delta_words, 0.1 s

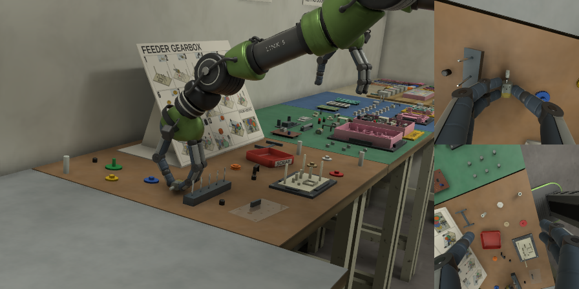R 320 185 1430, 1 100 0, 70 -1 -72, 109, tips 0 -64 146, 12 62 146, -12 62 146. L -47 368 1121, 0 100 0, -92 0 39, 14, tips 0 16 145, 12 -16 146, -12 -15 146. Base. Camera 391, 2 25 97, 100 -9 0

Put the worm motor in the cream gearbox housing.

R tipaway 0 open 1t500500500i500500500m500500500 L up 17 near 1 close 14t500493498i500506498m500507498 B500500500
